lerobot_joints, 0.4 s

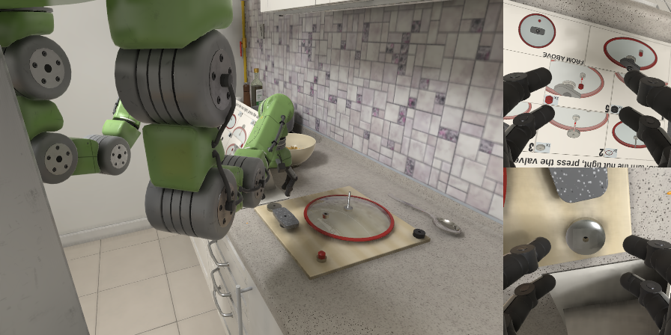R joints -15 0 63 46 137 129 15, 555 -57 975, 8 8 -99, -70 72 0, 60, tips 18 -38 147, 18 38 146, -18 38 146, -18 -38 146. L joints 14 -8 67 79 136 149 4, 553 243 1133, 44 -18 -88, 36 93 0, 60, tips 18 38 146, 18 -38 146, -18 -38 146, -18 38 146. Torso joints 788. Base. Camera -212 -498 1429, 76 52 -39, 55 -84 -3
{"right_j1.pos": -15.0, "right_j2.pos": 0.0, "right_j3.pos": 62.6, "right_j4.pos": 46.4, "right_j5.pos": 136.5, "right_j6.pos": 129.4, "right_j7.pos": 15.0, "right_grip.pos": 47, "right_thumb_x.pos": 18.5, "right_thumb_y.pos": -37.6, "right_thumb_z.pos": 146.8, "right_index_x.pos": 18.4, "right_index_y.pos": 37.9, "right_index_z.pos": 146.2, "right_middle_x.pos": -18.4, "right_middle_y.pos": 38.0, "right_middle_z.pos": 146.4, "right_ring_x.pos": -18.4, "right_ring_y.pos": -37.7, "right_ring_z.pos": 146.2, "left_j1.pos": 14.0, "left_j2.pos": -7.9, "left_j3.pos": 66.9, "left_j4.pos": 79.3, "left_j5.pos": 136.3, "left_j6.pos": 149.4, "left_j7.pos": 3.9, "left_grip.pos": 47, "left_thumb_x.pos": 18.4, "left_thumb_y.pos": 38.1, "left_thumb_z.pos": 146.4, "left_index_x.pos": 18.4, "left_index_y.pos": -37.5, "left_index_z.pos": 146.3, "left_middle_x.pos": -18.4, "left_middle_y.pos": -37.5, "left_middle_z.pos": 146.3, "left_ring_x.pos": -18.4, "left_ring_y.pos": 38.0, "left_ring_z.pos": 146.2, "t1.pos": 787.5, "forward.pos": 0.0, "left.pos": 0.0, "turn_left.pos": 0.0}

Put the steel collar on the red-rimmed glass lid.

{"right_j1.pos": -14.9, "right_j2.pos": 1.0, "right_j3.pos": 60.8, "right_j4.pos": 45.9, "right_j5.pos": 137.2, "right_j6.pos": 128.2, "right_j7.pos": 15.7, "right_grip.pos": 44, "right_thumb_x.pos": 18.5, "right_thumb_y.pos": -34.6, "right_thumb_z.pos": 146.8, "right_index_x.pos": 18.4, "right_index_y.pos": 34.9, "right_index_z.pos": 146.2, "right_middle_x.pos": -18.4, "right_middle_y.pos": 35.0, "right_middle_z.pos": 146.4, "right_ring_x.pos": -18.4, "right_ring_y.pos": -34.7, "right_ring_z.pos": 146.2, "left_j1.pos": 14.0, "left_j2.pos": -7.8, "left_j3.pos": 66.8, "left_j4.pos": 79.2, "left_j5.pos": 136.4, "left_j6.pos": 149.4, "left_j7.pos": 3.9, "left_grip.pos": 48, "left_thumb_x.pos": 18.4, "left_thumb_y.pos": 38.0, "left_thumb_z.pos": 146.4, "left_index_x.pos": 18.4, "left_index_y.pos": -37.5, "left_index_z.pos": 146.2, "left_middle_x.pos": -18.4, "left_middle_y.pos": -37.5, "left_middle_z.pos": 146.2, "left_ring_x.pos": -18.4, "left_ring_y.pos": 38.3, "left_ring_z.pos": 146.2, "t1.pos": 787.5, "forward.pos": 0.2, "left.pos": 0.2, "turn_left.pos": 0.0}
